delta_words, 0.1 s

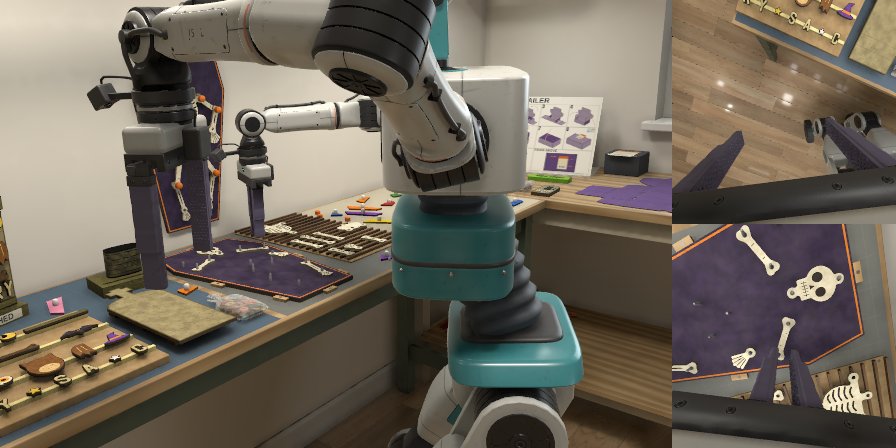R -203 422 1491, 0 100 0, -39 0 92, 18. L -197 241 743, 0 100 0, 18 0 98, 128. Base. Camera 478, -1 27 96, 100 4 0

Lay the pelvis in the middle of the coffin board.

R right 39 up 3 away 29 ccw 21 open 40 L right 0 B500500500
